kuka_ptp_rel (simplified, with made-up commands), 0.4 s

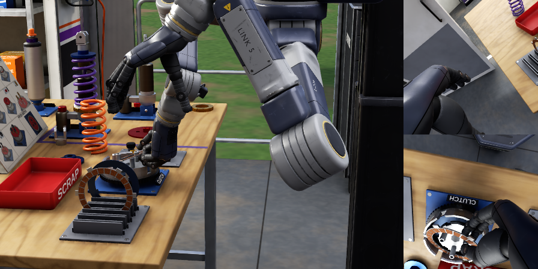R joints 8 85 -118 102 57 -83 -47, 432 -87 93, 80 -44 -41, -37 18 -91, 9, tips 14 35 125, 24 59 125, 6 59 126, -10 42 59, -22 41 54. L joints -85 -66 143 127 86 -111 15, 305 369 328, 0 0 -100, -100 0 0, 96, tips 15 12 123, 21 -106 124, 4 -106 125, -13 -107 122, -28 -104 102. Torso joints 566. Base. Camera 61 1433 603, 14 -95 -29, -99 -15 -1

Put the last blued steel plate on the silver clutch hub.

R: PTP_REL {A1 0.04, A2 0.19, A3 0.23, A4 0.20, A5 0.20, A6 -0.20, A7 -0.04}
R: GRIP(9.3)
R: SET_index({index_x -0.9, index_y 0.1, index_z 0.0})
R: SET_middle({middle_x 0.0, middle_y 0.7, middle_z -0.9})
R: SET_ring({ring_x 0.1, ring_y -0.6, ring_z 3.2})
R: SET_little({little_x -0.2, little_y -0.4, little_z 2.6})
